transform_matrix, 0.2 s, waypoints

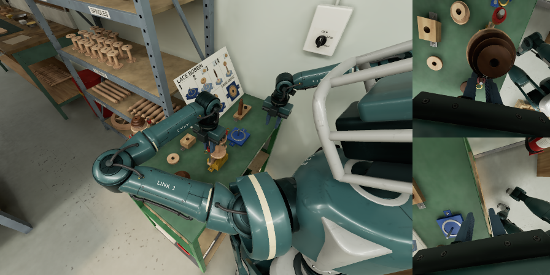R 467 -56 106, 0 0 -100, -75 -66 0, 32. L 355 256 155, 0 0 -100, -74 -67 0, 18. Base. Camera -86 329 711, 66 -10 -74, -19 -98 -4
right matrix: 0.659 -0.752 0.001 0.467 -0.752 -0.659 -0.001 -0.056 0.002 -0.001 -1.000 0.106; gripper: 0.032
left matrix: 0.668 -0.744 0.004 0.355 -0.744 -0.668 0.001 0.256 0.002 -0.004 -1.000 0.155; gripper: 0.018
base: 0.000 0.000 0.000

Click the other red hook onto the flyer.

right matrix: 0.659 -0.752 0.001 0.467 -0.752 -0.659 -0.001 -0.056 0.002 0.000 -1.000 0.106
left matrix: 0.668 -0.744 0.007 0.356 -0.744 -0.668 -0.003 0.255 0.007 -0.004 -1.000 0.153; gripper: 0.000
